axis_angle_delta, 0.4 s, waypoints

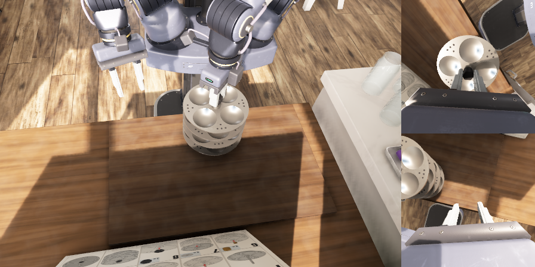R 420 -253 176, 32 13 -94, 37 -93 0, 44. L 465 -41 181, 0 -1 -100, -79 61 0, 24. Base. Camera 959 -162 754, -56 10 -82, 10 99 6

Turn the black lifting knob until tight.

right position: 0.0 0.0 0.0
left position: 0.0 -0.1 0.0; rotation: 0.00 0.00 -1.00 51.0; gripper: 1.5
base: 0.0 0.0 0.0
